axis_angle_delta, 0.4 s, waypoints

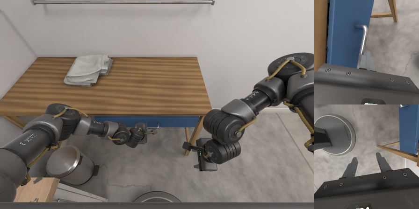R 318 -165 902, 17 14 -98, 99 -1 17, 55. L 543 60 724, 59 -25 -77, -79 1 -61, 0. Base. Head 0 52. Camera 124 0 1520, 61 0 -79, 0 -100 0

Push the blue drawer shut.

right position: 0.1 0.0 0.0
left position: 1.0 0.0 0.1; rotation: -0.02 -0.86 0.51 0.3
base: 0.0 0.0 0.0
